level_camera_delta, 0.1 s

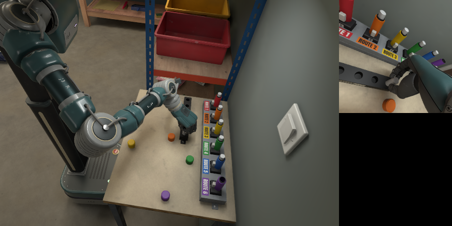R 120 724 549, 0 100 0, 92 0 -38, 11, tips 15 31 124, 24 57 126, 6 58 126, -10 40 66, -22 39 59. Base. Camera 786, 5 75 66, 100 -7 0

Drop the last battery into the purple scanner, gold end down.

R500495500500500500489t501515496i499494499m500499498r500500497l501501498
